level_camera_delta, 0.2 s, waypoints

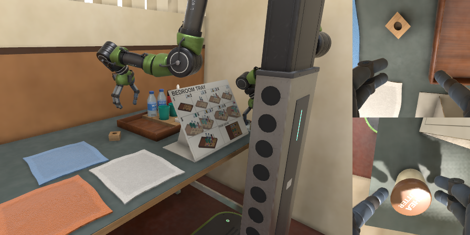R 417 410 1158, 0 100 5, -92 -2 40, 65, tips 0 -42 146, 12 41 147, -12 41 147. L -228 265 1026, 0 100 0, 70 0 72, 66, tips 0 42 145, 12 -41 146, -12 -41 146. Base. Camera 448, 0 31 95, 100 0 0

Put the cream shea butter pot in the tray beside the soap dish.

R500501500500500500499t500502500i500497500m500498500 L500500500500500500501t500500500i500500500m500500500
